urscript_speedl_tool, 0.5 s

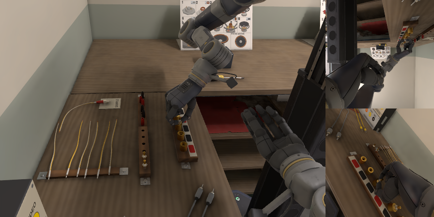R 60 457 600, -10 99 -3, -82 -10 -56, 2, tips 18 34 106, 19 57 108, 7 45 64, -10 42 57, -21 42 52. L 194 300 428, -46 -46 76, -39 -66 -64, 0, tips 15 -42 123, 21 -51 125, 4 -49 124, -12 -51 122, -27 -53 109. Base. Camera 493, 2 56 83, 100 -3 0

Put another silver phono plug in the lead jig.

speedl(in_tool([-0.001, 0.001, 0.003, 0.05, 0.03, 0.00]), a=5) # right
rq_move(254) # right
set_thumb([0.000, 0.000, 0.000]) # right
set_index([0.000, 0.000, 0.000]) # right
set_middle([0.000, 0.000, 0.000]) # right
set_ring([0.000, 0.000, 0.000]) # right
set_little([0.000, 0.000, 0.000]) # right
speedl(in_tool([0.000, 0.000, 0.000, 0.00, 0.00, 0.00]), a=5) # left
rq_move(255) # left
set_thumb([0.000, 0.000, 0.000]) # left
set_index([0.000, 0.000, 0.000]) # left
set_middle([0.000, 0.000, 0.000]) # left
set_ring([0.000, 0.000, 0.000]) # left
set_little([0.000, 0.000, 0.000]) # left
set_base([0.000, 0.000, 0.000])
